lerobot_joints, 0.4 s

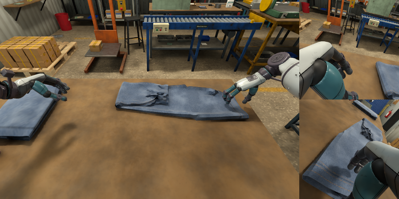R joints 96 50 -70 49 119 -87 -97, 800 -482 44, 0 7 -100, -1 100 7, 79, tips 21 8 153, 30 107 155, 6 108 155. L joints 44 76 -21 111 75 -37 58, 717 389 171, 20 -65 -73, -95 -30 0, 45, tips 21 -25 153, 30 -91 155, 6 -91 155. Torso joints 433. Base. Head 0 43. Camera 221 0 593, 73 0 -68, 0 -100 0
{"right_j1.pos": 95.7, "right_j2.pos": 49.8, "right_j3.pos": -70.3, "right_j4.pos": 48.5, "right_j5.pos": 118.6, "right_j6.pos": -86.8, "right_j7.pos": -97.1, "right_grip.pos": 66, "right_thumb_x.pos": 21.1, "right_thumb_y.pos": 8.4, "right_thumb_z.pos": 153.4, "right_index_x.pos": 29.7, "right_index_y.pos": 106.9, "right_index_z.pos": 154.6, "right_middle_x.pos": 5.7, "right_middle_y.pos": 108.5, "right_middle_z.pos": 154.7, "left_j1.pos": 44.5, "left_j2.pos": 75.8, "left_j3.pos": -21.5, "left_j4.pos": 110.9, "left_j5.pos": 75.0, "left_j6.pos": -37.0, "left_j7.pos": 58.4, "left_grip.pos": 38, "left_thumb_x.pos": 21.0, "left_thumb_y.pos": -25.2, "left_thumb_z.pos": 153.3, "left_index_x.pos": 30.0, "left_index_y.pos": -90.9, "left_index_z.pos": 154.8, "left_middle_x.pos": 5.8, "left_middle_y.pos": -90.8, "left_middle_z.pos": 154.6, "t1.pos": 433.5, "forward.pos": 0.0, "left.pos": 0.0, "turn_left.pos": 0.0, "pan.pos": 0.0, "tilt.pos": 43.0}

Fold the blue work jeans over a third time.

{"right_j1.pos": 94.8, "right_j2.pos": 49.0, "right_j3.pos": -69.9, "right_j4.pos": 47.1, "right_j5.pos": 118.6, "right_j6.pos": -86.6, "right_j7.pos": -98.5, "right_grip.pos": 67, "right_thumb_x.pos": 21.2, "right_thumb_y.pos": 7.3, "right_thumb_z.pos": 153.4, "right_index_x.pos": 29.7, "right_index_y.pos": 108.6, "right_index_z.pos": 154.6, "right_middle_x.pos": 5.6, "right_middle_y.pos": 108.3, "right_middle_z.pos": 154.7, "left_j1.pos": 44.4, "left_j2.pos": 75.8, "left_j3.pos": -21.4, "left_j4.pos": 110.9, "left_j5.pos": 75.0, "left_j6.pos": -36.9, "left_j7.pos": 58.4, "left_grip.pos": 38, "left_thumb_x.pos": 20.9, "left_thumb_y.pos": -25.3, "left_thumb_z.pos": 153.3, "left_index_x.pos": 30.0, "left_index_y.pos": -90.7, "left_index_z.pos": 154.8, "left_middle_x.pos": 5.9, "left_middle_y.pos": -90.6, "left_middle_z.pos": 154.3, "t1.pos": 433.6, "forward.pos": 0.0, "left.pos": 0.0, "turn_left.pos": 0.0, "pan.pos": -0.1, "tilt.pos": 43.0}
